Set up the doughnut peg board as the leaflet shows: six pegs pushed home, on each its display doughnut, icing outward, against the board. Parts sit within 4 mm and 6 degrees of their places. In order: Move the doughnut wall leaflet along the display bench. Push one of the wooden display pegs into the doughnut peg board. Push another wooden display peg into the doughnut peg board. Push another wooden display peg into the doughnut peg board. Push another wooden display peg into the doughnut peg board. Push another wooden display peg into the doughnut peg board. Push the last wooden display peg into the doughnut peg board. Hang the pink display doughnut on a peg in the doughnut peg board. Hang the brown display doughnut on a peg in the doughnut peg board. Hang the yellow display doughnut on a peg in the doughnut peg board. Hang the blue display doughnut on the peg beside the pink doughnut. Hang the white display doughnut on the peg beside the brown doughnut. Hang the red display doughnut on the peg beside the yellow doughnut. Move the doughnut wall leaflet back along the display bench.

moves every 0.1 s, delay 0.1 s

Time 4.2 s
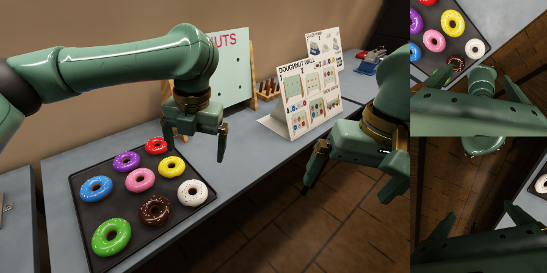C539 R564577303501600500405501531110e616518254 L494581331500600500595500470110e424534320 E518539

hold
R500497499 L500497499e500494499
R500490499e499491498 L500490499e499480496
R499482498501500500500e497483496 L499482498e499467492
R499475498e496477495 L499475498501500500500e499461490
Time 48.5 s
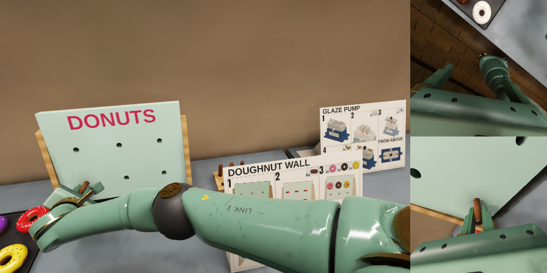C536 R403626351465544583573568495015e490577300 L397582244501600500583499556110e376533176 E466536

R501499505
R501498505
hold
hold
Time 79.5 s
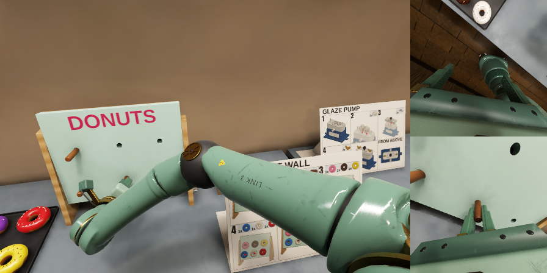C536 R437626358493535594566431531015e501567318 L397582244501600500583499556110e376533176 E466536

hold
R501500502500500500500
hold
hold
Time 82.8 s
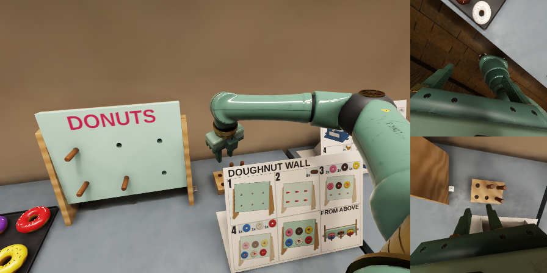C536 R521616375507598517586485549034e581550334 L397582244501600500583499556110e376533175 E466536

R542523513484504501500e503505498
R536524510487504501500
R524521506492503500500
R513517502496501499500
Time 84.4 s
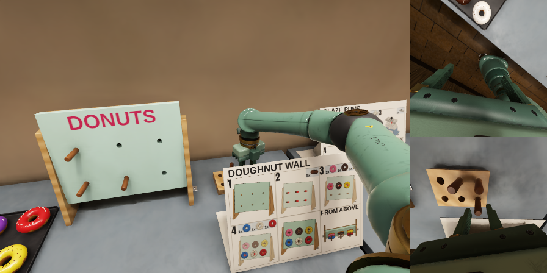C536 R543642380507599487589500545034e580560333 L397582244501600500583500556110e376533175 E466536

R501515498
R501508499
hold
hold
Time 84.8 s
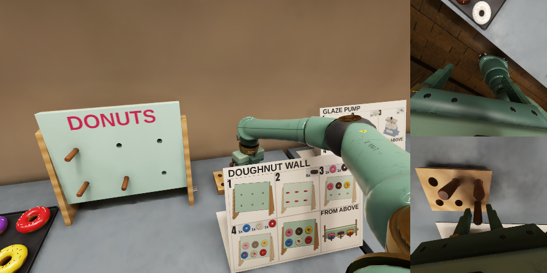C536 R543648379507599487589500545034e578563333 L397582244501600500583500556110e376533175 E466536

R500500499500500500466
hold
hold
hold
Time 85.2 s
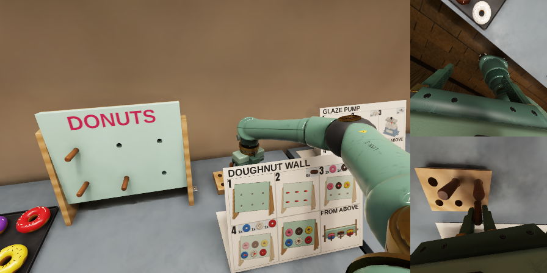C536 R543648379507599487589500545015e578563333 L397582244501600500583500556110e376533175 E466536

R500497500
R500489500
R500479500
R500473499501500500500
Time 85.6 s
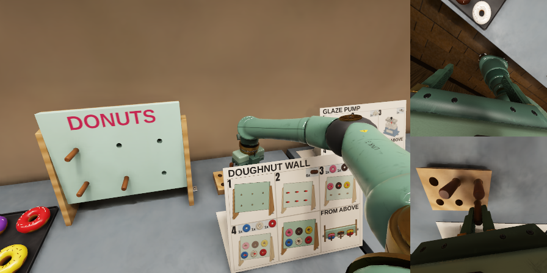C536 R543646379507599487589500545015e579562333 L397582244501600500583500556110e376533175 E466536

R497471498501499500500e509484499
R489466495504498499500e508482500
R479460491507496498500e506482500
R471459488509494497500
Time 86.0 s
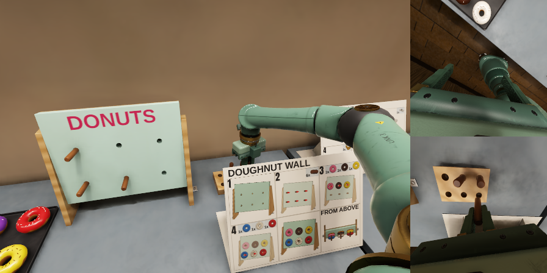C536 R540632378508599493588496547015e584553332 L397582244501600500583500556110e376532175 E466536

R466461485511493497500
R462464483513492497500
R460466482515492497500
R458470480515492496500
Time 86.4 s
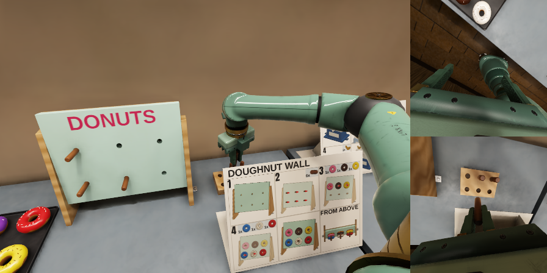C536 R527618373511599509583486553015e583550333 L397583244501600500583500556110e376533176 E466536

R457472479515492496500
R456475478516491496500
R456478479516491497500e461485510
R455481481516491497500
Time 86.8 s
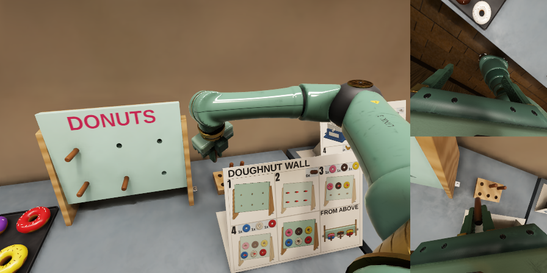C536 R506604363514592537574466558015e568543338 L397582244501600500583500556110e376533176 E466536

R454483482517491497500
R454487485517491497500
R454490487517491497500
R453492490517491498500
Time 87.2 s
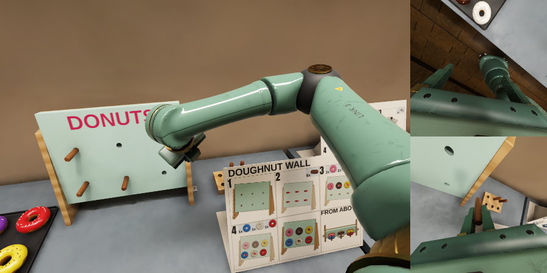C536 R489598357512581557565450557015e552539340 L397582244501600500583500556110e376533176 E466536

R453494492517491498500
R453495493517492498500
R453496494517492497500
R453498495517491497500
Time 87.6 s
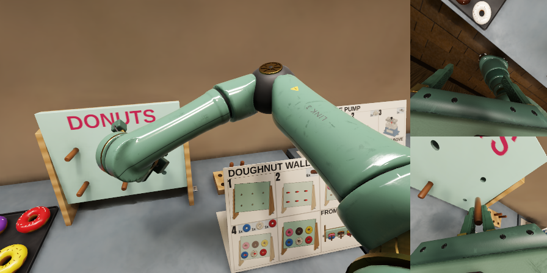C536 R468595354506564577556434550015e529538337 L397582244501600500583500556110e376533175 E466536

R454500497517491497500
R457501500516492498500
R462502503515493498500
R473503508510495499500
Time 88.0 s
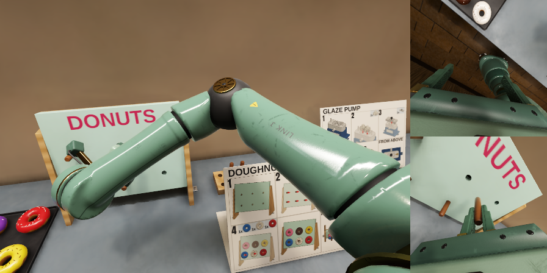C536 R448594352498542591547421538015e510542329 L397582244501600500583500556110e376533176 E466536

R483503511506497499500
R493503509
R499501505
hold
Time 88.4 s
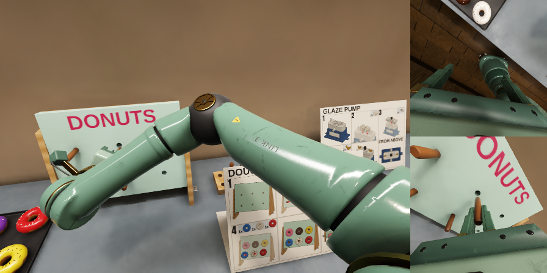C536 R439595355494532594545416531015e505547325 L397582244501600500583500556110e376533175 E466536

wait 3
R501500500
hold
R501500500
hold
R501500500
